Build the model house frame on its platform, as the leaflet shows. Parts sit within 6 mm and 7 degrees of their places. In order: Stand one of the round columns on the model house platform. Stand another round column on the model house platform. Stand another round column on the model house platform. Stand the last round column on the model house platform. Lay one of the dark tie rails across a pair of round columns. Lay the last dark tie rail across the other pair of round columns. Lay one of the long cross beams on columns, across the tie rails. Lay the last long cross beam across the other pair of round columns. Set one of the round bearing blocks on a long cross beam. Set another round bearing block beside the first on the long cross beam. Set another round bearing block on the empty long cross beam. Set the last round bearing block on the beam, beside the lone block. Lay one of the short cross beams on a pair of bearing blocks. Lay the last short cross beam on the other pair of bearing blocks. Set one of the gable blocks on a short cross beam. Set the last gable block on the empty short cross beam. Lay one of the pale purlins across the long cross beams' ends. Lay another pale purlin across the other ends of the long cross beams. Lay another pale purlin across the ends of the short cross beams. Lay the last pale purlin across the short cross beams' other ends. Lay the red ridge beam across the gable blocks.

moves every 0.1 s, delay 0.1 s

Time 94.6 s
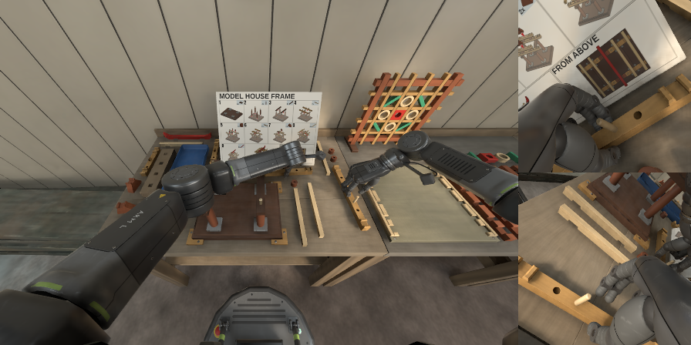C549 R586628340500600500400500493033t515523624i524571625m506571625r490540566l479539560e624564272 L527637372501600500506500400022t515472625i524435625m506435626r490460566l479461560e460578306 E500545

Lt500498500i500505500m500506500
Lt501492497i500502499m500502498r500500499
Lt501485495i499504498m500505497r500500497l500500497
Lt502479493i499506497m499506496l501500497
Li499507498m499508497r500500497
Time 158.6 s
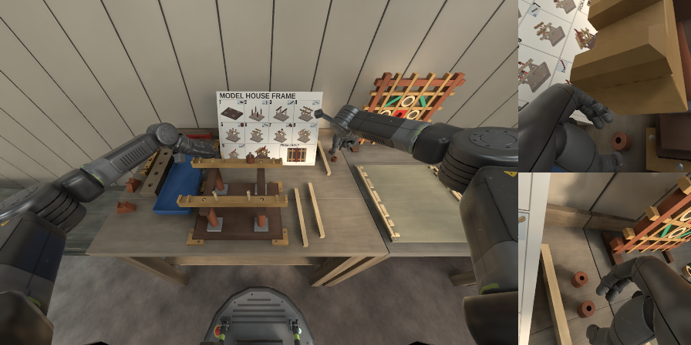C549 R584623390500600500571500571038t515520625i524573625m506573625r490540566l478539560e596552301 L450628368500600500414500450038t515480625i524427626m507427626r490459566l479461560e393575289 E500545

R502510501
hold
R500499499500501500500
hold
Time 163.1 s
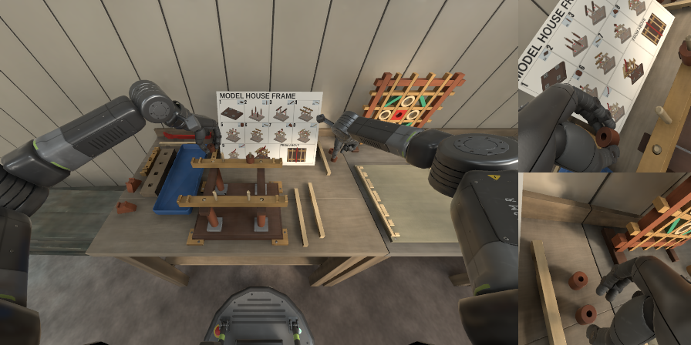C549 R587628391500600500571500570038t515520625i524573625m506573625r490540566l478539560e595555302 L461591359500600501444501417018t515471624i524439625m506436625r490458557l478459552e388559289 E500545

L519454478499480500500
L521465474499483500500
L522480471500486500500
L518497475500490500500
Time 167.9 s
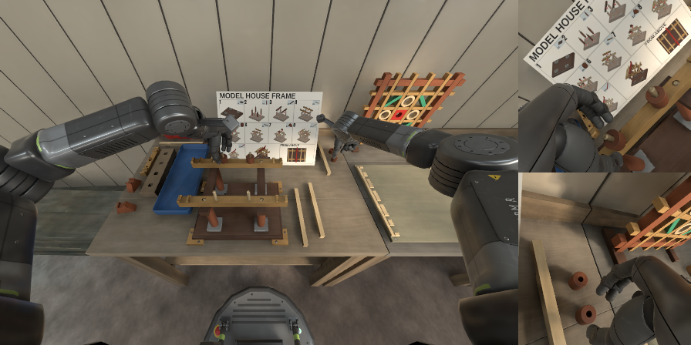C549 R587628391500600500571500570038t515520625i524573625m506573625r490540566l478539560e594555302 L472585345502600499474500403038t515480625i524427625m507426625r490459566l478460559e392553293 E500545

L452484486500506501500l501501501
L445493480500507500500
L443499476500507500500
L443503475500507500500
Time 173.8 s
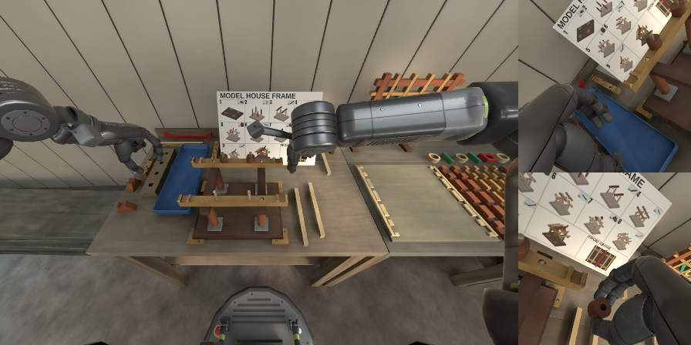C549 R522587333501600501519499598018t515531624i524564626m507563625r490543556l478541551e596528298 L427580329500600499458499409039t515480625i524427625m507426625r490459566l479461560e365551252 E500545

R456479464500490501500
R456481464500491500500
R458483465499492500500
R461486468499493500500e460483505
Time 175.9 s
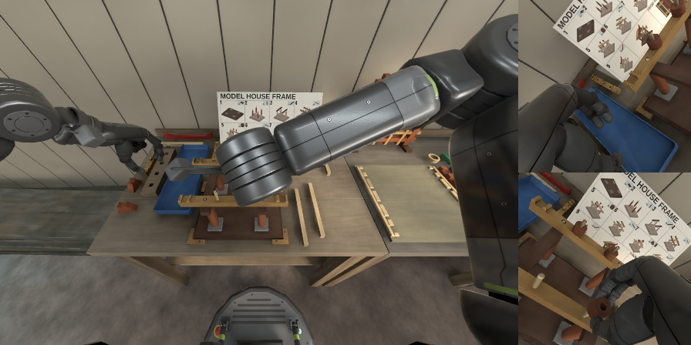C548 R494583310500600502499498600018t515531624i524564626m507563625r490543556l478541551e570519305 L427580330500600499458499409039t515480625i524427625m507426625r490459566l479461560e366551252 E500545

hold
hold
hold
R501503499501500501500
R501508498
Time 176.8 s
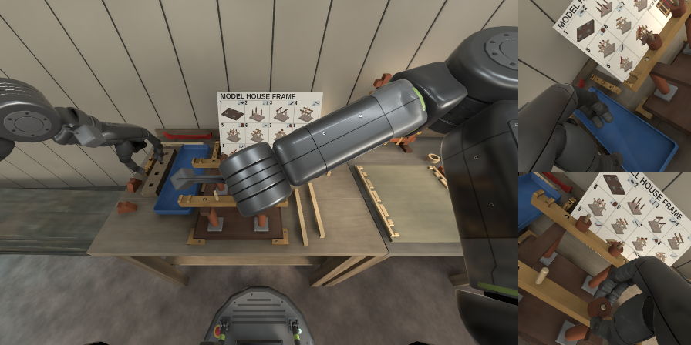C549 R494587310499600503500497600018t515531624i524564626m507563625r490543556l478541551e569522306 L427580330500600499458499409039t515480625i524427625m507426625r490459566l479461560e366551252 E500545

R501507499
R501505500
R501503500
hold
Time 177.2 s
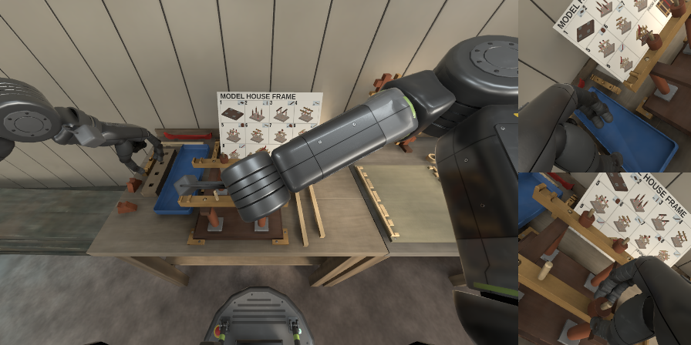C549 R494591310499600503499497600018t515531624i524564626m507563625r490543556l478541551e568524307 L427580330500600499458499409039t515480625i524427625m507426625r490459566l479461560e366551252 E500545

hold
R501499499
Ri499492498m500497499
Rt501504499i499496499m500499499
Rt500501500i499500500m500501500
Rt500499500i500501500
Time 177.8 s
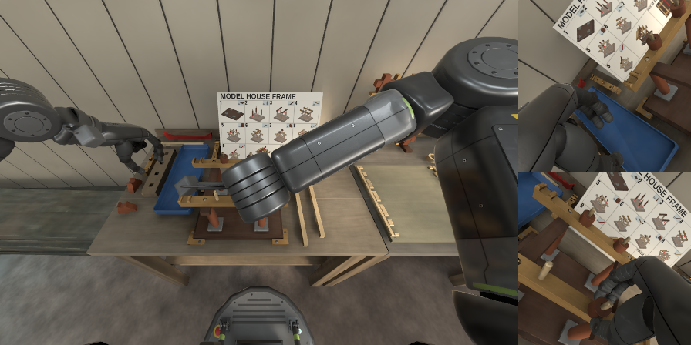C548 R494591310499600503500497600018t515530624i524564626m507563625r490543556l478541551e568524307 L427580330500600499458499409039t515480625i524427625m507426625r490459566l479461560e366551252 E500545

Rt500499500i500502500m500502500
Rt500498500i500502500m500502500
Rt500497500i500503500m500503500
Rt500492500i500508500m500508501r500499502l500499503
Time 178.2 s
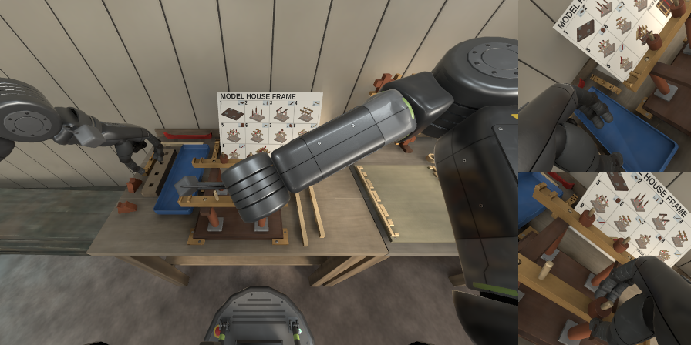C548 R494591310499600503499497600022t514529624i524566626m507565625r490543556l478541551e568524307 L427580330500600499458499409039t515480625i524427625m507426625r490459566l479461560e366551252 E500545

Ri500506499r500498506
Rr500499505l501498506
Ri500501500m500502500
Rt501499500r500500502l500500503
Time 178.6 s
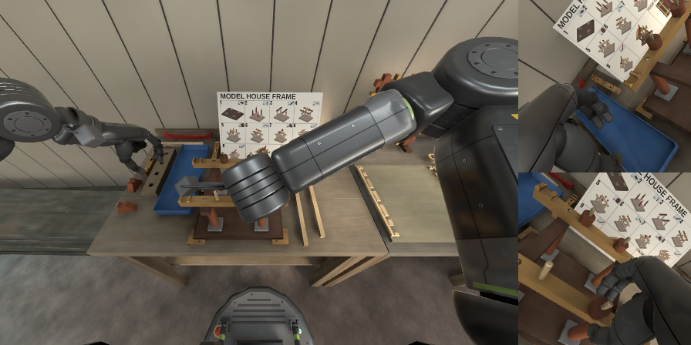C548 R494591310499600503499497600036t514521624i524573625m507572626r490541561l478540554e568524307 L427580330500600499458499409039t515480625i524427625m507426625r490459566l479461560e366551252 E500545

Rr500500502l500500502
R501493499r500500502
R501483499r500500502e504489496
R506476503r500500502l501500501e511486493
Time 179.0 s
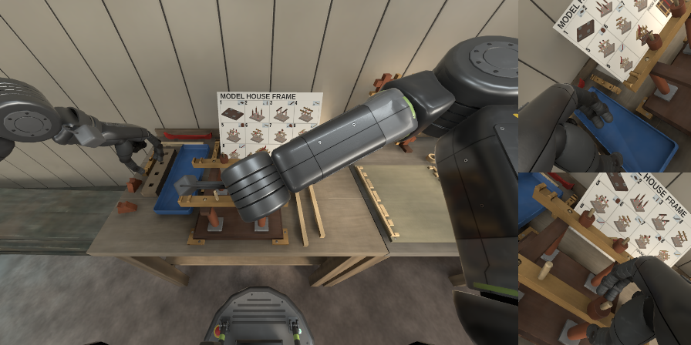C549 R494590310499600503500497600038t515521624i524573626m507573626r490541564l478539558e568524307 L427580330500600499458499409039t515480625i524427625m507426625r490459566l479461560e366551252 E500545

R514477509l501500501e520488491
R523484518r500499501
R531493526r500499501
R533500529499501500500
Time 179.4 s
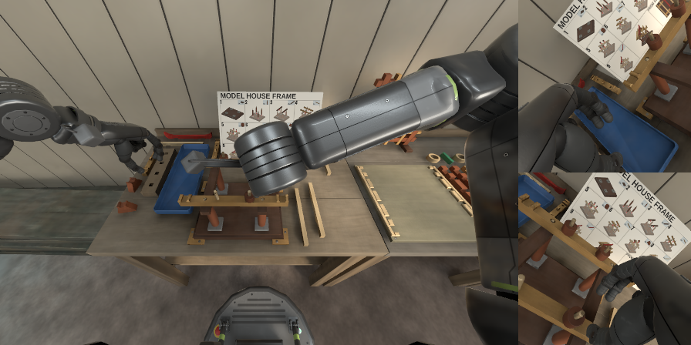C549 R500582315499600503499497600038t515521624i524573626m507573626r490541565l479539559e576519304 L427580329500600499458499409039t515480625i524427625m507426625r490459566l479461560e366551252 E500545

R529501525
R519500517500500500500
R509499508
hold
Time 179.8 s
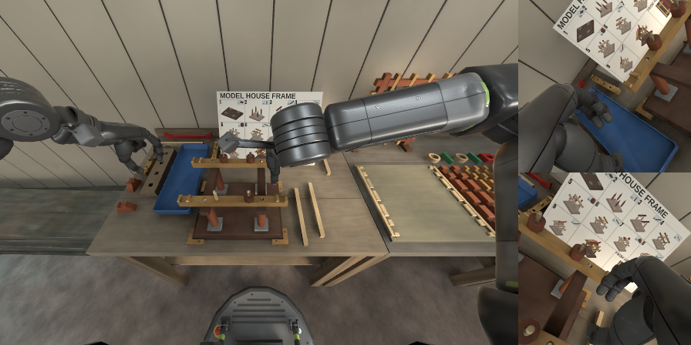C549 R509582324499600502500498600038t515521624i524573626m507573626r490540566l479539559e588523300 L427580329500600499458499409039t515480625i524427625m507426625r490459566l479461560e365551252 E500545

hold
hold
B501500500
B509499500
B521498500
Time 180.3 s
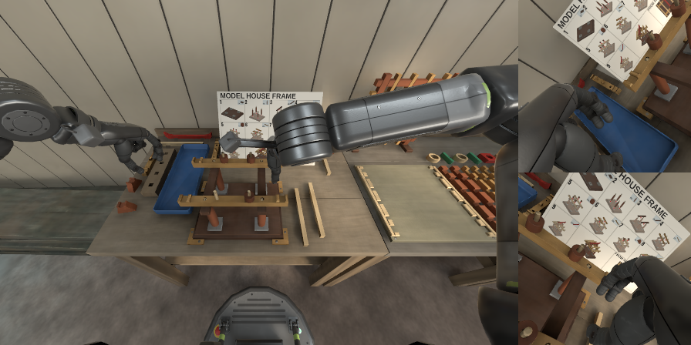C549 R510582324499600503500497600038t515521624i524573626m507573626r490540566l479539559e589523300 L427580329500600499458499409039t515480625i524427625m507426625r490459566l479461560e365551252 E500545

B531498500
B530499500
B521499500
R500499497
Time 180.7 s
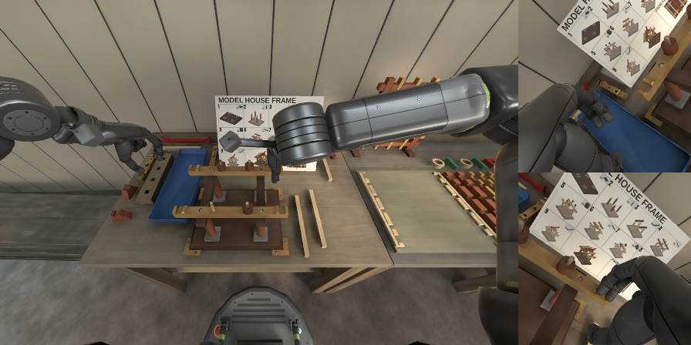C549 R510582324499600503500497600038t515521624i524573626m507573626r490540566l479539559e589523300 L427580330500600499458499409039t515480625i524427625m507426625r490459566l479461560e365551252 E500545

hold
hold
hold
hold
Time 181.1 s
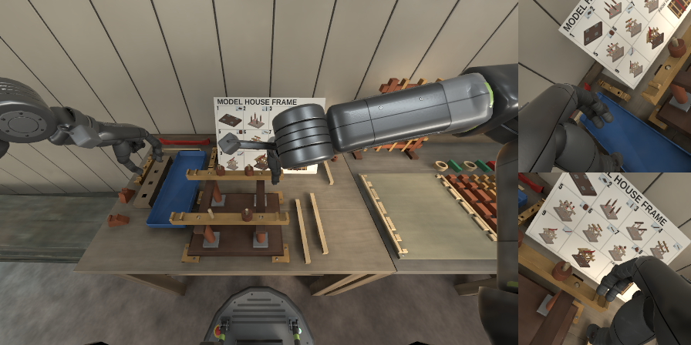C548 R510582323499600503500497600038t515521624i524573626m507573626r490540566l479539559e589523301 L427579329500600500458500409039t515480625i524427625m507426625r490459566l479461560e365551252 E500545

hold
hold
hold
hold
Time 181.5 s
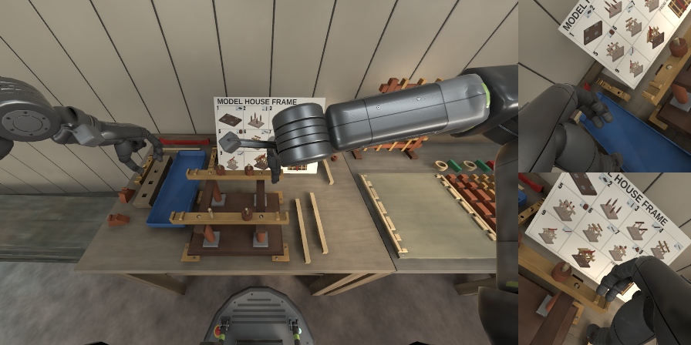C549 R510583324499600502500498600038t515521624i524573626m507573626r490540566l479539559e589523300 L427580329500600499458499409039t515480625i524427625m507426625r490459566l479461560e365551252 E500545

R510503506
R521507517
R533510529
R540510535
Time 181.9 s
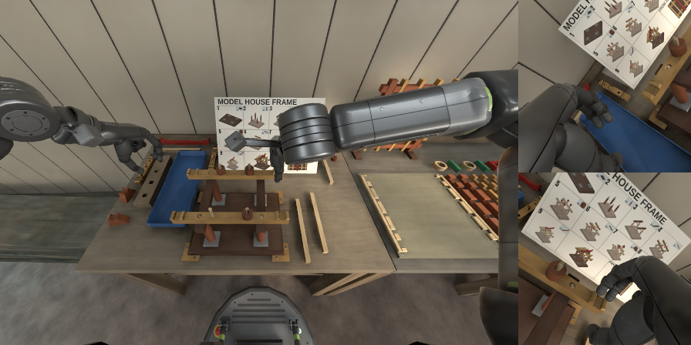C549 R513584327499600503500497600038t515521624i524573626m507573626r490540566l479539559e593525299 L427580329500600499458499409039t515480625i524427625m507426625r490459566l479461560e366551252 E500545

R544514538500500500500e534517483
R545518537e530517483
R544521535500500500500e526516484
R544524534
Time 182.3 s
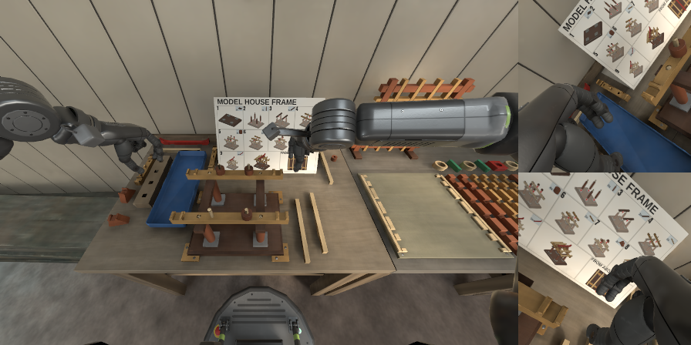C549 R528589341499600502500498600038t515521624i524573626m507573626r490540566l479539559e605532293 L427580329500600499458499409039t515480625i524427625m507426625r490459566l479461560e365551252 E500545

R544524533500500500500
R545525533
R544523534
R544522534
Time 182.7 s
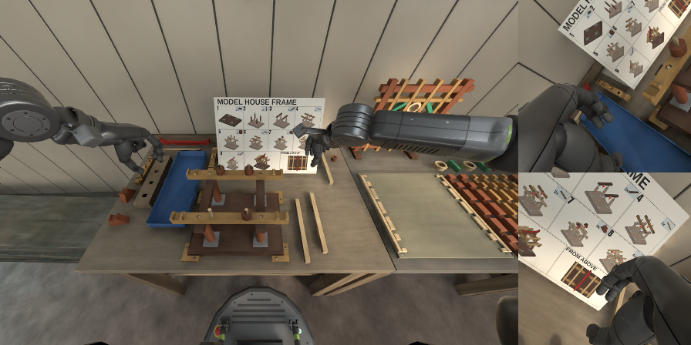C549 R546599355499600501500499600038t515521624i524573626m507573626r490540566l479539559e613539288 L427580329500600499458499409039t515480625i524427625m507426625r490459566l479461560e365551252 E500545

R544522535500500499500e504510497
R543522535e500507501
R540522537
R540523537
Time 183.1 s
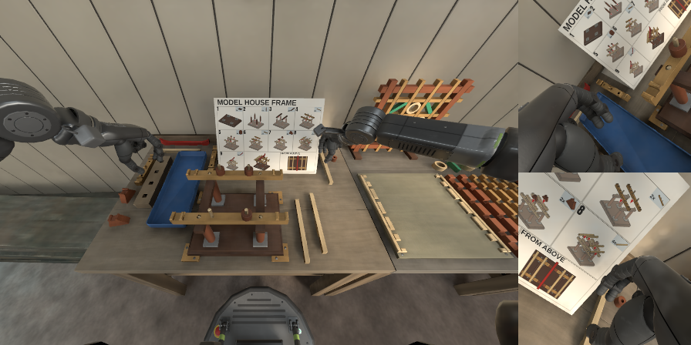C548 R563609369500600501499499600038t515521624i524573626m507573626r490540566l479539559e615544286 L427580330500600499458499409039t515480625i524427625m507426625r490459566l479461560e365551252 E500545

R539522539
R538524538500501500500
R533523535
R528522529
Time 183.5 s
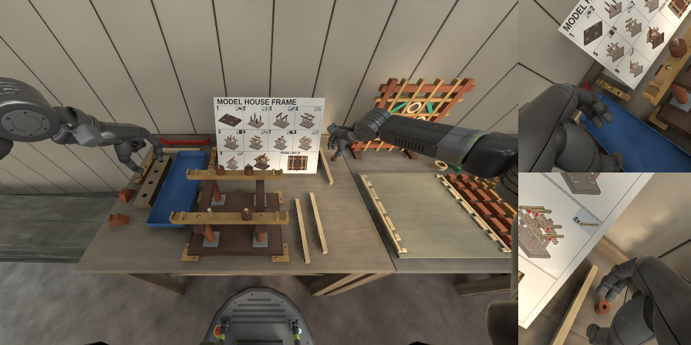C549 R578618384500600500500500600038t515521624i524573626m507573626r490540566l479539559e611549290 L427580329500600499458499409039t515480625i524427625m507426625r490459566l479461560e365551252 E500545

R519520520
R509517510
R502510503
hold
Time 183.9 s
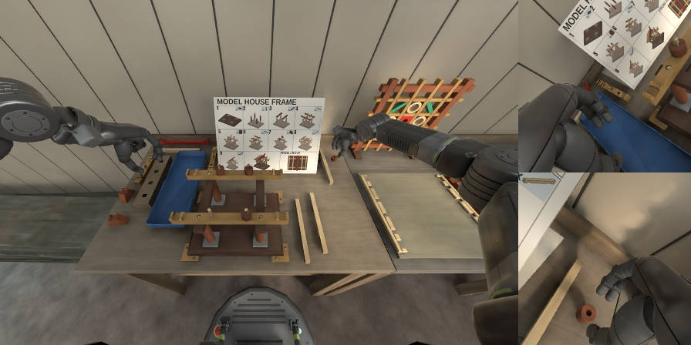C549 R586627392500600500500500600038t515521624i524573626m507573626r490540566l479539559e606556295 L427580329500600499458499409039t515480625i524427625m507426625r490459566l479461560e365551252 E500545

R500499499
hold
hold
hold
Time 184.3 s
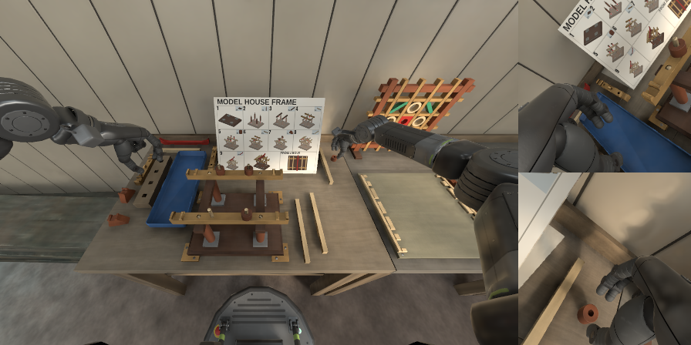C549 R586628393500600500500500600038t515521624i524573626m507573626r490540566l479539559e605557295 L427580329500600499458499409039t515480625i524427625m507426625r490459566l479461560e365551252 E500545

hold
R499498499
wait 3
R500506500500499500500
R501514500
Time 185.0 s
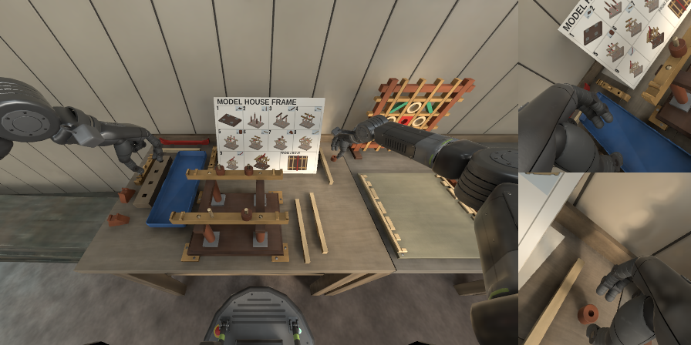C549 R586628393500600500500500600038t515521624i524573626m507573626r490540566l479539559e605557295 L427580329500600499458499409039t515480625i524427625m507426625r490459566l479461560e365551252 E500545

R501519500
R501518499e494507505
R500514499500500500500
R500509499
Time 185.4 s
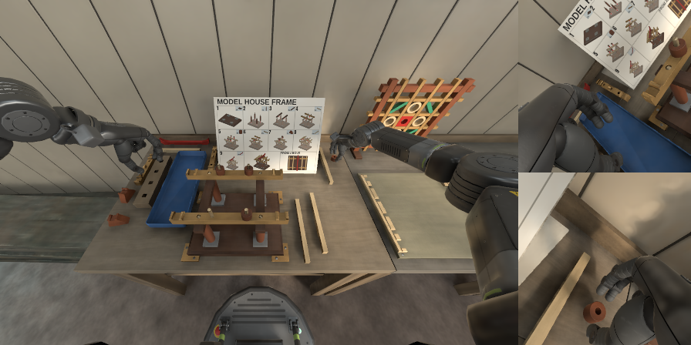C549 R586634393500600500499500600038t515521624i524573626m507573626r490540566l479539559e603560296 L427580329500600499458499409039t515480625i524427625m507426625r490459566l479461560e365551252 E500545

R500504499
hold
hold
hold
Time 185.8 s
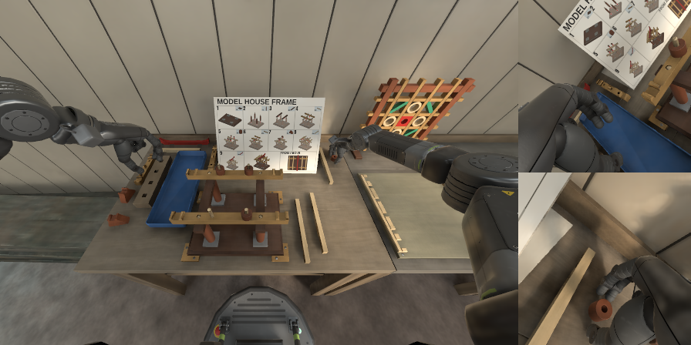C549 R586637393500600500500500600038t515520624i524573626m506573625r490540566l479539559e603561297 L427580329500600499458499409039t515480625i524427625m507426625r490459566l479461560e365551252 E500545

hold
R500500499
Rm499501500
hold
Ri500500499
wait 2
Rt500505500i500496501m501495500
Ri500497501
Ri500496500m500495500
Rt500505500i500494500m500495500
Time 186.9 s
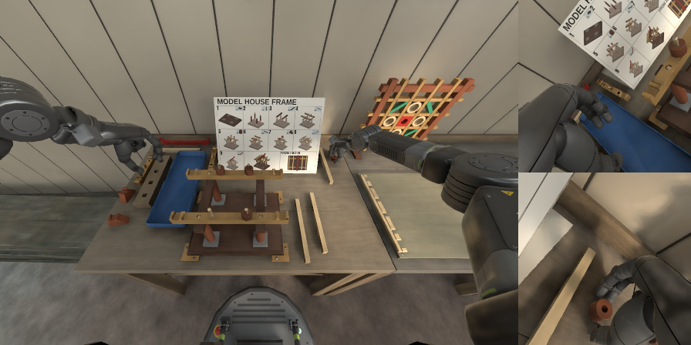C549 R586637393500600500499500600031t515524624i524571626m506569625r490540566l479539559e602561297 L427580329500600499458499409039t515480625i524427625m507426625r490459566l479461560e365551252 E500545

Rt500504500m500495500
Rt500505500i500495500m500495500
Rt500505500i500494500m500495500
Rt500505500i500494500m500495500
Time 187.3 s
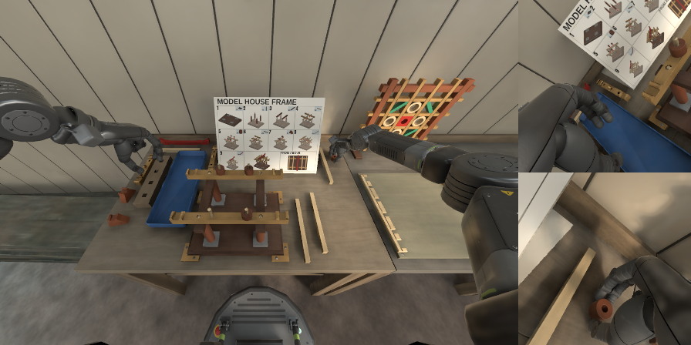C549 R586636393500600500499500600022t515527625i524565626m506564625r490540566l479539559e602561297 L427580329500600499458499409039t515480625i524427625m507426625r490459566l479461560e365551252 E500545

Rt500501500i500494500m500499500
Rt500505499i500498499m500498499
R501501499t501510497i499497498m500496498r500500498l500500498
Rt501512497r500500497
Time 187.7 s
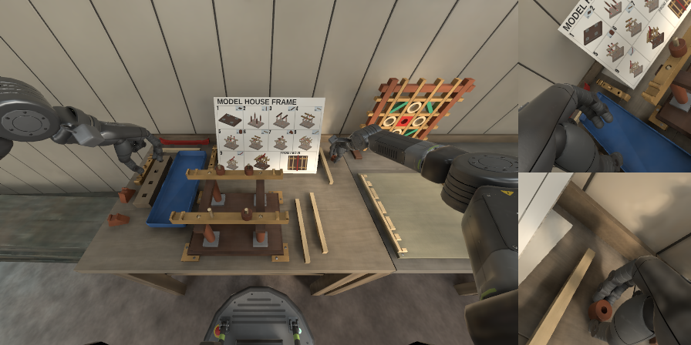C549 R586636393500600500499500600020t515527625i524562626m506562626r490540566l479539559e602561297 L427580329500600499458499409039t515480625i524427625m507426625r490459566l479461560e365551252 E500545

R501496499i499495499m500495498l501500497
R500488499r500500497
R496480494r500500497l501501498
R488475485t500508499i499496499m500496499l500500498
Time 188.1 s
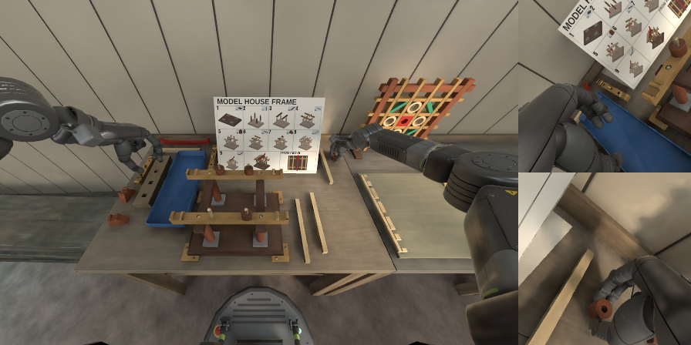C549 R586634393500600500499500600019t515528625i524562626m507562625r490540562l479539556e603560296 L427580329500600499458499409039t515480625i524427625m507426625r490459566l479461560e365551252 E500545

R479473475500499500500r500500497l500500498
R471471467500498500500t500508498r500501498l500501498
R467469462500497500500t501509497m499496498r500501498
R464469460500497500500t501510497i499495498m499495498l500501499
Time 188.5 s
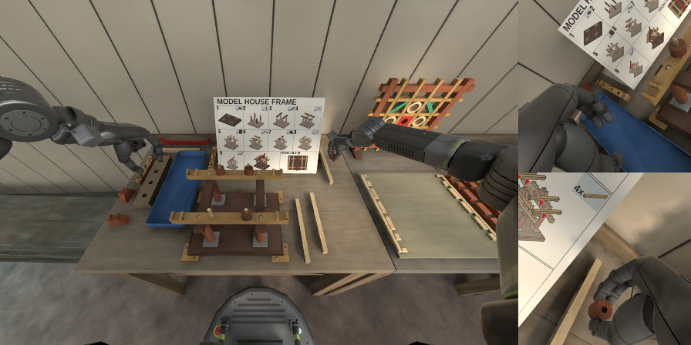C549 R577624383500600500498500600019t515528625i524562626m507562626r490541559l479540553e610553292 L427579329500600499458499409039t515480625i524427625m507426625r490459566l479461560e365551252 E500545

R464469461499497500500t501511497r500501498l500501498e512479487
R463470461499497500500
R462469462499497500500
R461470462499497500500r499501499
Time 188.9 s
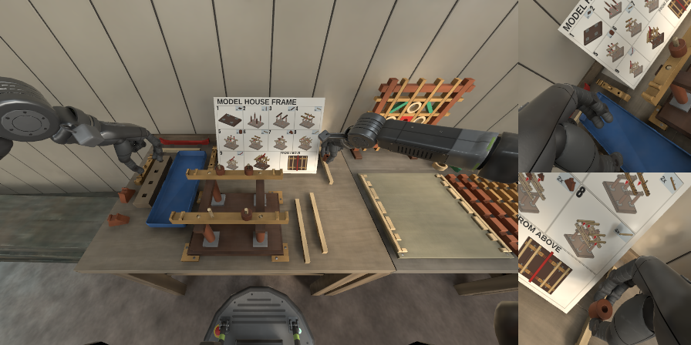C549 R563612368500600500494500600019t515529624i524562625m506562626r490542557l478542552e616545286 L427580329500600499458499409039t515480625i524427625m507426625r490459566l479461560e365551252 E500545

R460469464499496500500
R459470464499496500500
R458470466499496501500e491482506
R458470466499496501500
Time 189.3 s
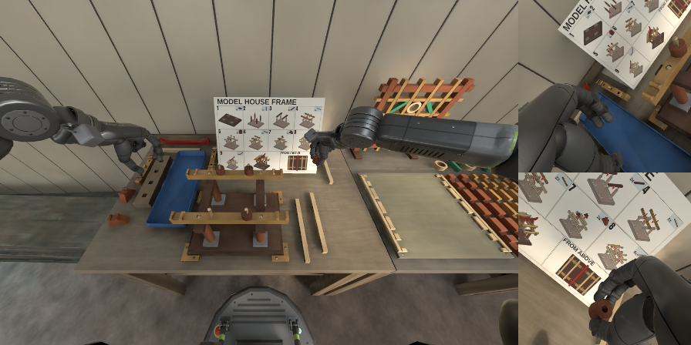C549 R547601354501600500489500599019t515529624i524562625m506562626r490542557l478542551e616540285 L427580329500600499458499409039t515480625i524427625m507426625r490459566l479461560e365551252 E500545

R457470467500496500500
R456472466500496500500
R456473466500497500500e476480515
R457475465499497500500e473478515
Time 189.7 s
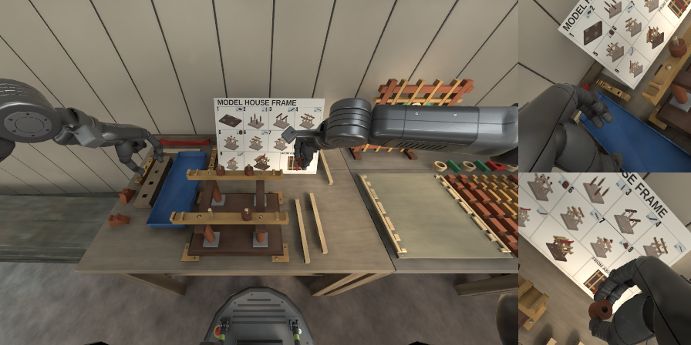C548 R530590341500600500484500599019t515529624i524562625m506562626r490542557l478542551e610534289 L427580330500600499458499409039t515480625i524427625m507426625r490459566l479461560e365551252 E500545

R457478465499497500500e470477515
R455480464499496500500
R454484463500496500500
R453487464500497500500
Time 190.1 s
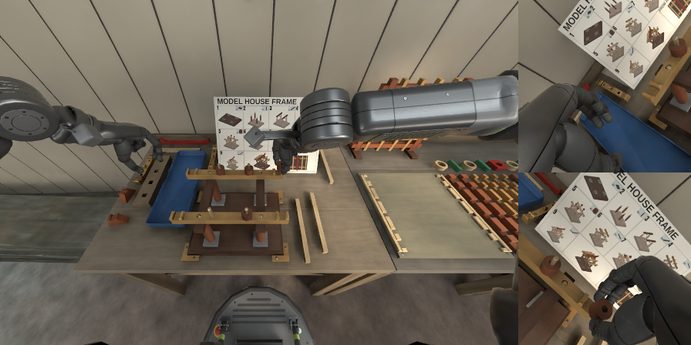C549 R513581327501600500480500598019t515529624i524562625m506562626r490542557l478542551e599524295 L427579329500600499458499409039t515480625i524427625m507426625r490459566l479461560e365551252 E500545

R452489464500497500500e451480515
R451490464499497500500
R452491465500497501500
R452493465
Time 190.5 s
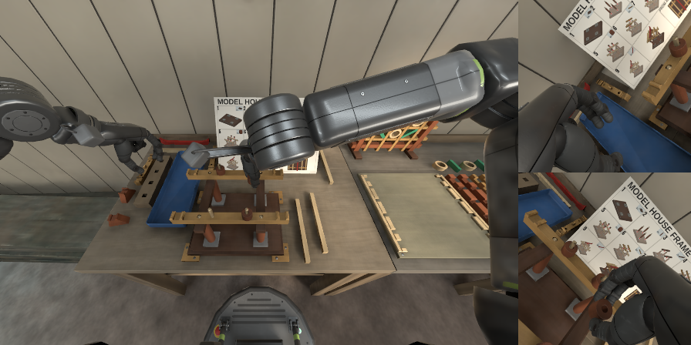C549 R494578313501600500476501597019t515529624i524562625m506562626r490542557l478542551e580517301 L427580329500600499458499409039t515480625i524427625m507426625r490459566l479461560e366551252 E500545

R453494467500498501500
R456495469e444488498
R466500476
R479506484t500507499i500496499m500496499
